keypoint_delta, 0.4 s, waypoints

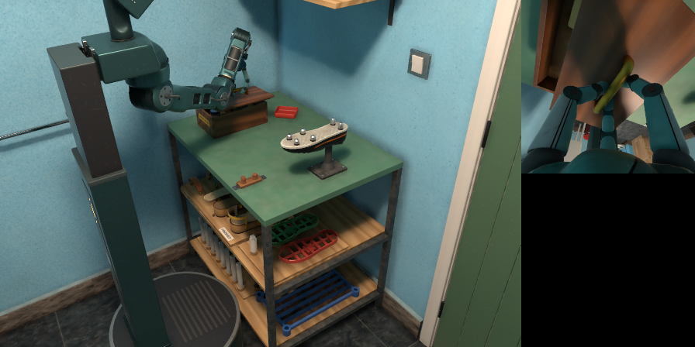R -139 734 1770, -1 100 -4, 52 -3 -85, 23, tips 0 -8 152, 22 13 156, -23 13 156. Base. Camera 913, -3 55 84, 100 5 0

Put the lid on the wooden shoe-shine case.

R472517548508500487493501513t500512493i493496498m507496498 B500500500
